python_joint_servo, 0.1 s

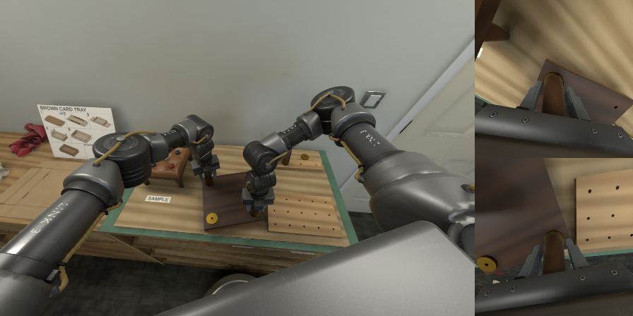R joints 85 22 -118 121 -66 -18 20, 382 -171 112, 0 0 -100, -25 -97 0, 47. L joints 80 -12 -106 44 -73 3 -27, 580 -12 111, 0 0 -100, 9 -100 0, 47. Torso joints 901. Base. Head -16 49. Camera 125 -21 745, 63 -18 -75, -27 -96 0
right.servo_j([1.492, 0.388, -2.061, 2.109, -1.152, -0.320, 0.349])
right.gripper.move(0.047)
left.servo_j([1.391, -0.203, -1.852, 0.765, -1.272, 0.052, -0.479])
left.gripper.move(0.047)
torso.move(0.901)
base.move(0.000, 0.000, 0.000)
head.move(-0.277, 0.850)

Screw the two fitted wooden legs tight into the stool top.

right.servo_j([1.506, 0.387, -2.086, 2.113, -1.121, -0.321, -0.222])
left.servo_j([1.386, -0.199, -1.837, 0.763, -1.279, 0.037, 0.045])
torso.move(0.903)
